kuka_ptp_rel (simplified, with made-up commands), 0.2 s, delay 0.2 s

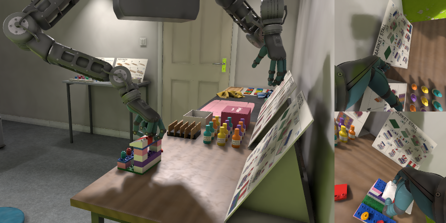R joints 6 51 -68 116 3 -40 36, 277 -119 91, -2 -3 -100, 74 68 -4, 26, tips 17 20 108, 16 76 109, 6 45 63, -10 43 56. L joints -18 53 2 139 47 -96 36, 302 305 308, -46 0 -89, -89 0 46, 96, tips 15 12 123, 21 -106 124, 4 -106 125, -13 -107 122. Torso joints 563. Base. Camera 1121 -364 390, -91 34 -22, 34 94 2

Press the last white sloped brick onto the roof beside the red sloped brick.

R: PTP_REL {A1 -0.12, A2 0.13, A3 0.12, A4 0.16, A5 -0.28, A6 0.30, A7 0.10}
R: GRIP(11.7)
R: SET_thumb({thumb_x 0.0, thumb_y -1.0, thumb_z 2.5})
R: SET_index({index_x 0.4, index_y 0.1, index_z -1.6})
